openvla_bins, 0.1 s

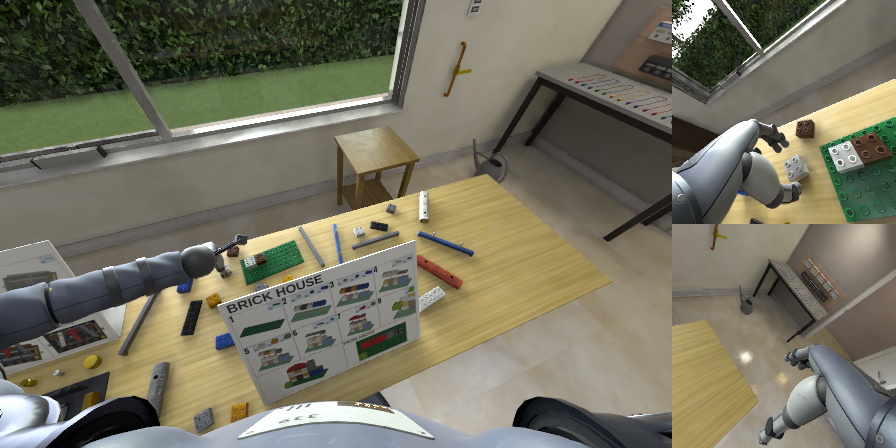R 698 -144 383, 0 62 78, 72 -54 43, 96, tips 15 -12 123, 21 106 124, 4 106 125, -13 107 122, -28 104 102. L -356 130 732, 0 62 79, 60 63 -49, 54, tips 15 -12 124, 23 -81 126, 6 -81 125, -10 -40 66, -21 -39 60. Base. Head 0 52. Camera 697, 0 -62 -78

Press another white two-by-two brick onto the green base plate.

128 128 128 128 128 128 255 128 128 128 128 128 128 128 128 128 128 128 128 128 128 128 128 128 128 128 128 128 145 128 128 128 128 128 128 128 128 128 128 128 128 128 128 128 128 128 128 128 128
